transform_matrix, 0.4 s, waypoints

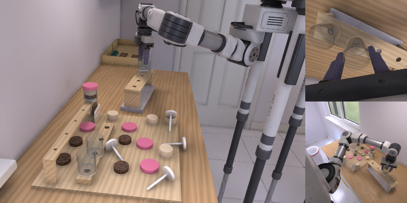R 649 -147 185, 0 0 -100, -49 87 0, 51. Base. Camera 563 1037 515, 2 -91 -42, -100 -5 7
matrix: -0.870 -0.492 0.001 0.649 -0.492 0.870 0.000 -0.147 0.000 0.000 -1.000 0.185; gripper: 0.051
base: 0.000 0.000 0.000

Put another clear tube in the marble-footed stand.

matrix: -0.871 -0.492 0.001 0.650 -0.492 0.871 0.000 -0.146 -0.001 0.000 -1.000 0.178; gripper: 0.045
